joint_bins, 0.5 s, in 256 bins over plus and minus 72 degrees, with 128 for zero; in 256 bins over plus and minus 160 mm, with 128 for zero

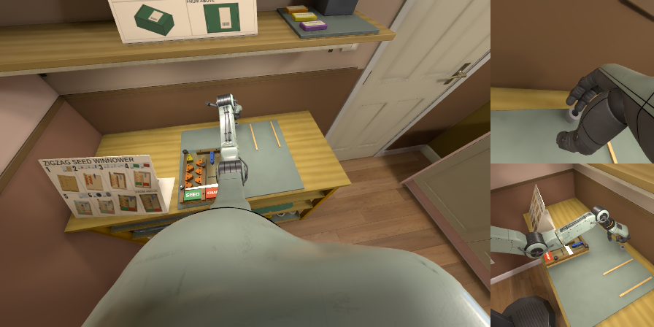R joints 14 45 61 -11 -70 32, 838 -198 96, 9 12 -99, 74 -67 -1, 50, tips 19 22 149, 31 91 150, 8 91 150, -13 49 79. Torso joints 654. Base. Head -20 57. Camera 96 -24 781, 52 -19 -84, -34 -94 0

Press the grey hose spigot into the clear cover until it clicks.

131 137 104 121 142 144 111 128 128 128 128 128 128 128 128 128 128 128 128 128 128 128 128 128 128
